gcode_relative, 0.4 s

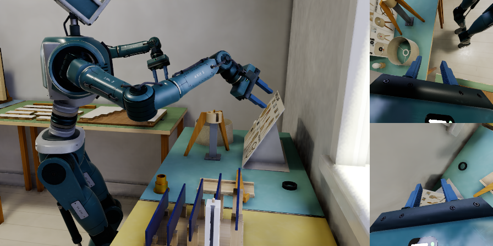R 664 -341 336, 81 4 -58, -52 -41 -75, 48. L 408 370 305, 9 -53 -84, -86 39 -34, 48. Base. Camera 171 -1374 553, 20 94 -27, 98 -20 1

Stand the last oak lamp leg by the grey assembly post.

T1 G91 G1 X-45.5 Y-12.4 Z-30.0 A9.1 B18.3 C-6.8 S47.7
